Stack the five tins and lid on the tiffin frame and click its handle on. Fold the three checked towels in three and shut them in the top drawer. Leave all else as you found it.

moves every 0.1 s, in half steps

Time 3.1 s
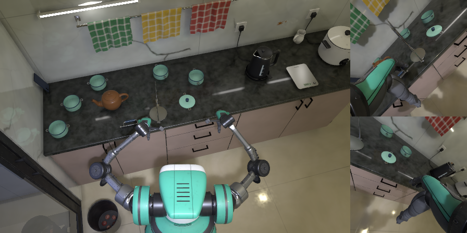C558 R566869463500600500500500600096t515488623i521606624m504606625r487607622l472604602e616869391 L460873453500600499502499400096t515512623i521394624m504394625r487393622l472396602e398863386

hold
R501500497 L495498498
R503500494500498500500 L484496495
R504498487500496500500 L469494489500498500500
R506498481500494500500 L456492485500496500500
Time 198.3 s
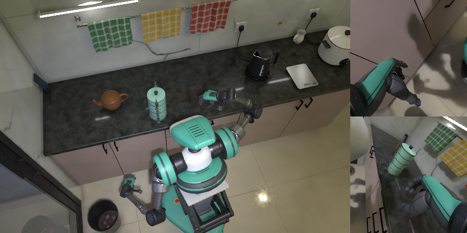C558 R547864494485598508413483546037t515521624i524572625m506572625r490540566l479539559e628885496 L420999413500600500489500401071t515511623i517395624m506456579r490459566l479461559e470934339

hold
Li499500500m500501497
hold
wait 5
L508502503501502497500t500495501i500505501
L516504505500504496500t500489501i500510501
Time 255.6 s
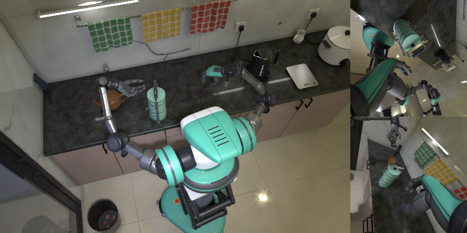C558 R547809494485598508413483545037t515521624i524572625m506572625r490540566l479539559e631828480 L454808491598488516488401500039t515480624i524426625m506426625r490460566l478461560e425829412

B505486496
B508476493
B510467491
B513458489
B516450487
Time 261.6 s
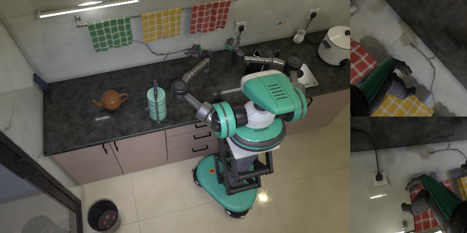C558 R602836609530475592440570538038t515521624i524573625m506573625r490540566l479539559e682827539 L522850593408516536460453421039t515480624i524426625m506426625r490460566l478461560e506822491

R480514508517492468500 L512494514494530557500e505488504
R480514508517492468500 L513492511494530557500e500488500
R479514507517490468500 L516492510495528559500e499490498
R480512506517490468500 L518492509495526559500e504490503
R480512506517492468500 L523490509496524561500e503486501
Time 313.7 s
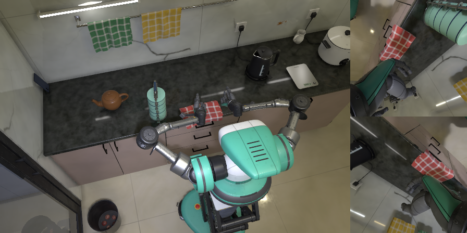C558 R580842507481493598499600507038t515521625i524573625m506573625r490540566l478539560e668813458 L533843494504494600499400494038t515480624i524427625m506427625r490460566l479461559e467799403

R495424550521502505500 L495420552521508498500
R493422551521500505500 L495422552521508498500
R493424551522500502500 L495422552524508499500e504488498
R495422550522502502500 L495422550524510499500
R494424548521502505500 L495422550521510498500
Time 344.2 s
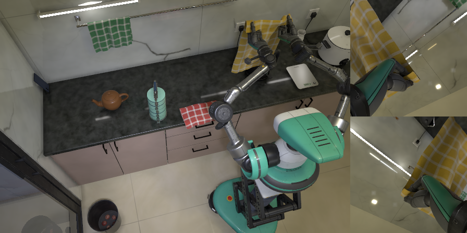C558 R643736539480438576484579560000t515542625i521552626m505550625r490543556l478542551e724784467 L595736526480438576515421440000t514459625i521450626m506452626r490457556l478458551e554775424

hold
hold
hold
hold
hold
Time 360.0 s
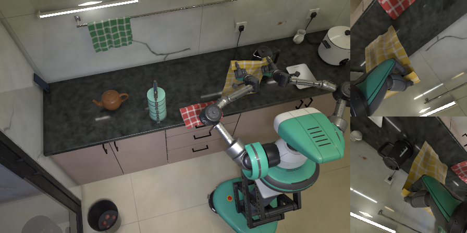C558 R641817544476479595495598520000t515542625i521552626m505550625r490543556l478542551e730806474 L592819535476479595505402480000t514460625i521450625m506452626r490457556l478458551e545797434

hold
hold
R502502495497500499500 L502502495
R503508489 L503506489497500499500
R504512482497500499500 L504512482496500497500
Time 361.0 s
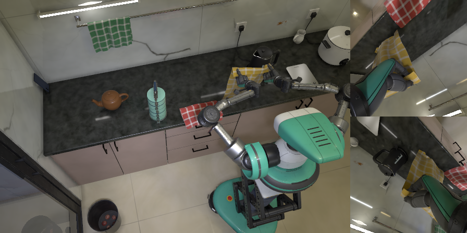C558 R643825535475487596497599512000t515542625i521552626m505550625r490543556l478542551e734807472 L595826526475487596503401487000t514460625i521450625m506452626r490457556l478458551e542799432

R508540467489502497500 L508538464490498498500
R508542467489502497500 L508540464490500498500
R508540467489500497500 L509540466489500497500
R508540467487500498500 L508540467489500497500
R510540468487500498500 L509540466489500497500e500502500
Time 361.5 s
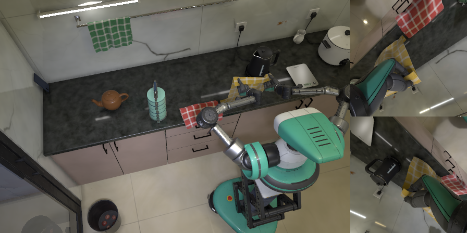C558 R645836526475498597500600502000t515542625i521552626m505550625r490543556l478542551e736810472 L597837516475497597500400497000t514460625i521450625m506452626r490457556l478458551e541801432

R510540468489500497500 L509540466489500497500
R508540467490500498500 L509538466489500497500
R508542467489500497500 L508540467487498498500
R507542474489500497500 L507540469488500499500
R503542485487500498500e503504501 L508540476490500498500
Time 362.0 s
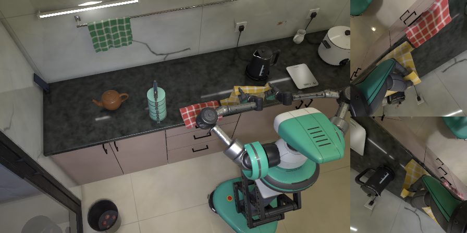C558 R648848518475508596502600493000t515542625i521552626m505550625r490543556l478542551e738813471 L600848507475507597498400507000t514460625i521450625m506453626r490457556l478458551e540803432

R498534510487500498500 L500538500489500497500
R491526534492500497500 L494532528489500497500
R486524548493500499500 L489526544492500497500
R486526548492500497500 L488526547492500497500
R489526544492500497500 L489528544490500498500
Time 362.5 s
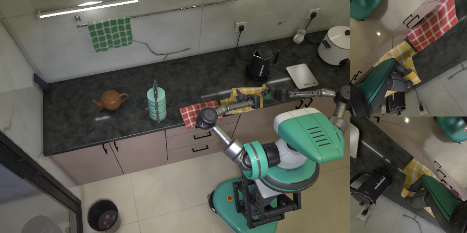C558 R646856526476517596504599484000t515542625i521552626m505550625r490543556l478542551e734814474 L598857514475516596496401515000t514460625i521450625m506453625r490457556l478458551e541807434

R489530540492500497500 L490530541490500498500
R493534538490500498500 L490534537490500498500
R492536536490500498500 L492536536489502497500
R492534531490500498500 L492534531491502496500
R493530526492500497500 L492530529492500497500e510510511
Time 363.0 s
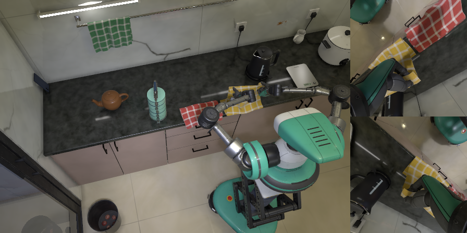C558 R643866536476525594506597475000t515542625i521552626m505550625r490543556l478542551e729817477 L595867524476525594493403524000t514460625i521450625m506453625r490457556l478458551e544812438

R495522521495498498500 L494524523495500498500e513506511
R497518515495498498500 L495516516496500500500
R498512513496500500500 L497510511497500499500
R497506508 L499508507497502499500
hold
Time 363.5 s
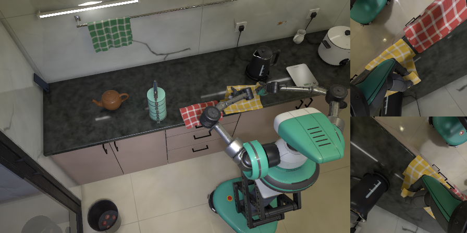C558 R642871540476529593507596471000t515542625i521552626m505550625r490543556l478542551e726819478 L594872528476529593492404528000t514460625i521450625m506453625r490457556l478458551e546813440

R500500500
hold
hold
hold
hold
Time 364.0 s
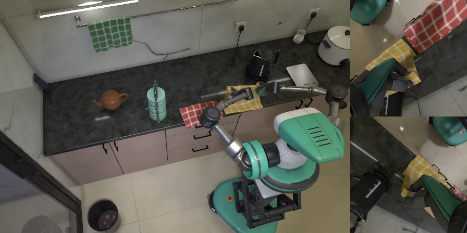C558 R642871540476529593507596472000t515542625i521552626m505550625r490543556l478542551e726819478 L594872528476529593492404528000t514460625i521450625m506453625r490457556l478458551e546813440

hold
hold
hold
hold
hold
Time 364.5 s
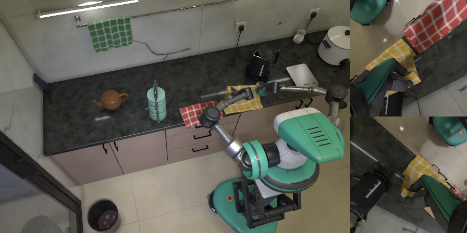C558 R642871540476529593507596472000t515542625i521552626m505550625r490543556l478542551e726819478 L594872528476529593492404528000t514460625i521450625m506453625r490457556l478458551e546813440

R500500500 L500500500
R499502503499500498500 L499504503
R499506507497500499500 L498506505497500499500
R498512513496500500500 L497512511496500500500
R495516516496500500500 L495516516495500498500
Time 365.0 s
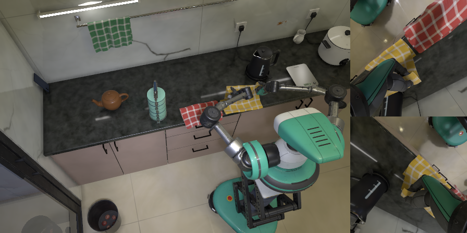C558 R642872541476531592508595470000t515542625i521552626m505550625r490543556l478542551e725819479 L594873530476531592492405530000t514460625i521450625m506453625r490457556l478458551e547814441

R493522522495500498500 L493522522495500498500
R493526526494500497500 L493524526493500499500
R492528529492500497500e475504508 L494528528492500497500
R492530529493500499500e475504508 L492528529492500497500
R492528529493500499500 L492530529492500497500
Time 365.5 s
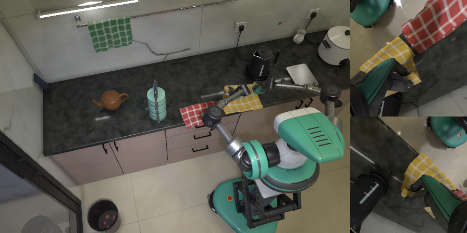C558 R640880548477537590509593464000t515542625i521552626m505550625r490543556l478542551e719821481 L592881537477537590490407536000t514461625i521450625m506453625r490457556l478458551e551818444

R492530529492500497500 L492530529492500497500
R492526531495500498500 L492526531495500498500
R492526531496500500500 L491526530496500500500
R492526531 L492524531
R492526531497498499500 L492524533
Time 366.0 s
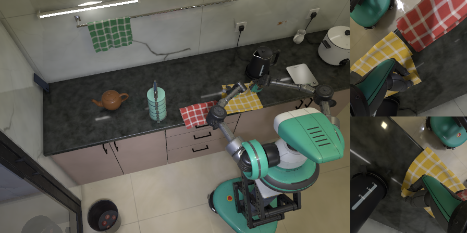C558 R637888557478542588510591459000t515542625i521552626m505550625r490543556l478542551e711825483 L590888545477542588489409540000t514461625i521450625m506453625r490457556l478458551e557823448

R493528531 L492528531497500499500
R494530528500500500500 L493530526
R495532516 L496530513
R499528503497500499500 L499524498498500501500
R504518482 L505516479497500499500e494496497
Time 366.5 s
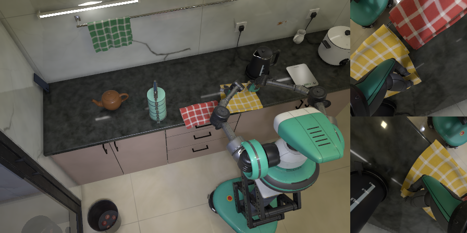C558 R636896562478543587511590458000t515542625i521552626m505550625r490543556l478542551e705830483 L588896550477544587489410542000t514461625i521450625m506453625r490457556l478458551e562829450

R511508465495500498500 L511506465495500498500
R514502457495500498500 L510500459495500498500
R511500456493500499500 L511502456495500498500
R510500459493500499500 L510500459493500499500
R510500459492500497500 L510500459492500497500
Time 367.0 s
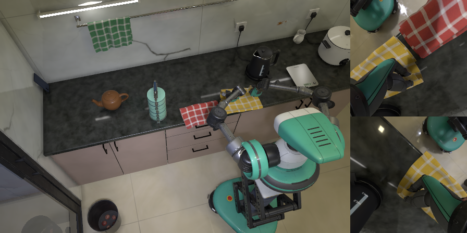C558 R639897552478548585512588454000t515542625i521552626m505550625r490543556l478542551e712829482 L591898540478548585488412546000t514461625i521450625m506453625r490457556l478458551e557826448

R510502459494500497500 L510500459492500497500
R510504459494500497500e521490496 L510502459493500499500
R510508459492500497500e514492497 L509508461492500497500
R509514461490500498500 L510516463492500497500
R508516467490500498500 L508516469492500497500
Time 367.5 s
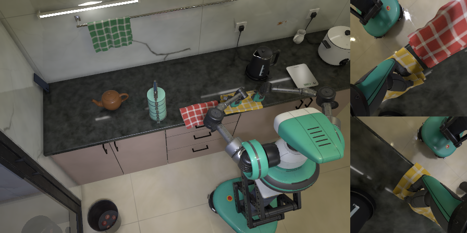C558 R642899541479554581514584448000t515542625i521552626m505550625r490543556l478542551e717828481 L594899529479554582486416552000t514461625i521450625m506453625r490457556l478458551e552825445

R509516470492500497500 L508518471491500500500
R506512477495500498500 L506512477493500499500
R504510482495500498500 L504508482495500498500
R502506487 L502504487
R502502490 L503504492497500499500
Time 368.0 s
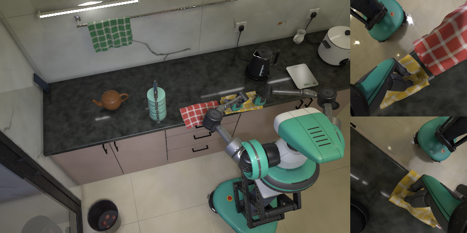C558 R643903535480559579515581443000t515542625i521552626m505550625r490543556l478542551e719829481 L595903523479558579485419557000t514461625i521450625m506453625r490457556l478458551e551827444

R502502495
hold
hold
hold
hold
R500500496497500499500 L502500495
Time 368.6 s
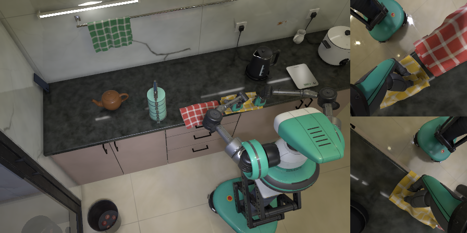C558 R643903534480559578515581443000t515542625i521552626m505550625r490543556l478542551e719829481 L595903522480559578485419557000t514461625i521450625m506453625r490457556l478458551e551827444

R502504490496500500500 L503504489497500499500
R503506485495502498500 L503506485495500498500e497494499
R504508482493502499500 L504508482495502498500
R504508482493500499500 L504508482495502498500
R503508485495500498500 L502508483495500498500
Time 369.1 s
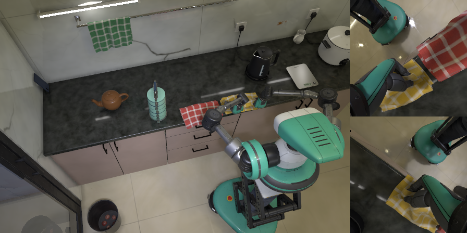C558 R644905530481563575515578439000t515542625i521552626m505550625r490543556l478542551e720830481 L597905518481563576484422561000t514461625i521450625m506453625r490457556l478458551e550826444

R502506487496500500500 L502506487496500500500
R500504491497500499500 L503504492
hold
hold
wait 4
Rt504529486m500488493 Lt504469486m498513493
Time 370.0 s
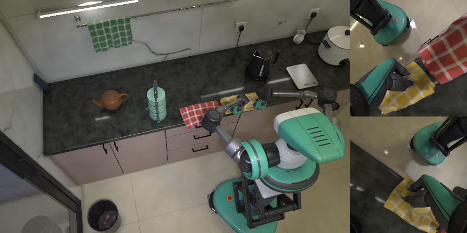C558 R645906529481564574516576438000t515542625i521552626m505550625r490543556l478542551e720830480 L597906517481564575484423562000t514461625i521450625m506453625r490457556l478458551e550827444

Rt502517492i500492496m501496496r500499502l500500502 Lt503481492i500506497m500504496r500501502l500501501
Rt501498498i503506499m501508499r500498506l501499503 Lt501500497i503490501m500490499r500501504l501501503
Rt500487499i502513500m500514500l500499505 Lt500510499i502490499m500483500r500502509l501502507
Rt499485500i501514499m500514501r500499507l500499504 Lt499512500i502485500m499483501l501502507
Rt499488501i500509500 Li501490500m499490501
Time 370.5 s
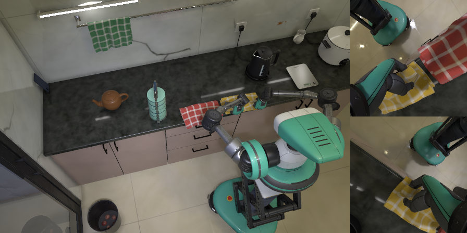C558 R645906529481564574516576438016t515532624i524563625m506563625r490541562l478540556e720830480 L597906517481564575484423562015t515468624i523440625m507437625r490459564l479461557e550827444

Rt500496501i500503500m500503501r500499503l500500502 Lt500504500i500495500m500497500r500500502l500500502
Rr500500502
Ri500499500m500499500l500500502
Rl501499502
Rl501499502
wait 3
R503500496 L500500496
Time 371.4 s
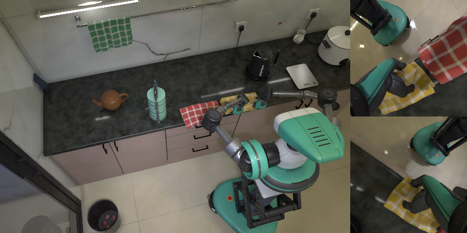C558 R645906529481564574516576438023t515528625i523565625m506566625r490540566l479539560e720830480 L597906517481564575484423562022t515472624i523435625m507434625r490459566l479461559e550827444

R507500492 L499500489
R509500486 L499500485499500498500
R511500483 L497500481
R516502478 L497502472
R518502475e525492492 L495502469
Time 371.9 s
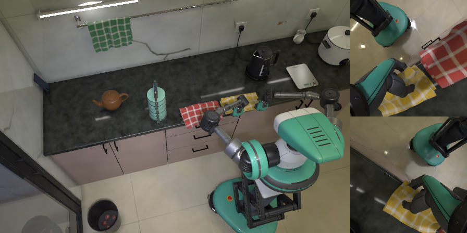C558 R647906525481564574516577438023t515528625i523565625m506566625r490540566l479539560e723830479 L596907512481564574484423562022t515472624i523435625m507434625r490459566l479461559e547827442

R519502472e522494491 L498502465
R521502471e524496490 L497502463
R517502468 L499500464
R515502468501498502500 L501500463
R512498467 L505498466501498502500
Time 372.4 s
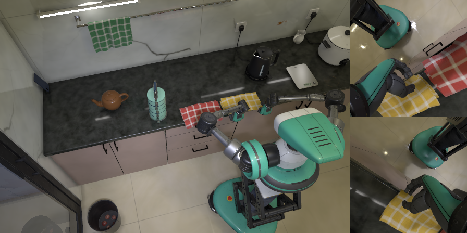C558 R652907517480564574516577438023t515528625i523565625m506566625r490540566l479539560e729829477 L596907503482564575484423562022t515472624i523435625m507434625r490459566l479461559e543826438

R511498465503500501500 L507500465503498501500
R508498469 L508498469503500501500
R507498474502500499500 L508498471503500501500
R505500479502500499500 L504498478
R504500482 L502500483
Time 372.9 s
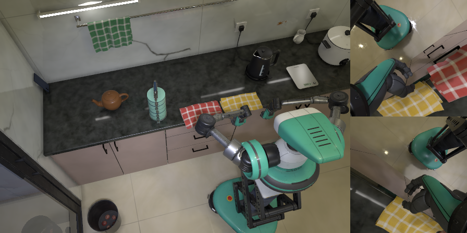C558 R654906510480562576516578440023t515528625i523565625m506566625r490540566l479539560e733829475 L598906495480562576484422560022t515472624i523435625m507434625r490459566l479461559e541826436

R502500487 L502500487
R503498492 L503500492
hold
hold
hold
